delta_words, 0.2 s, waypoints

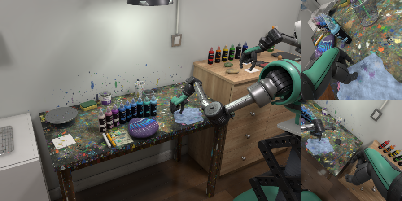R 548 506 1412, -13 98 -12, -68 0 74, 25, tips 15 19 124, 15 75 126, 6 44 74, -10 40 66, -21 39 60. L 161 784 1385, 6 100 1, 100 -6 8, 17, tips 15 -24 124, 15 -69 126, 6 -43 74, -10 -40 66, -21 -39 59. Camera 812, 0 45 89, 100 0 0

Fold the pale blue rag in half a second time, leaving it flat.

R right 0 open 1t500499500i500500500m500500500r500500499l500500500 L left 1 down 15 near 1 tipaway 0 close 1t500500500i500500500m500500500r500500500l500500500
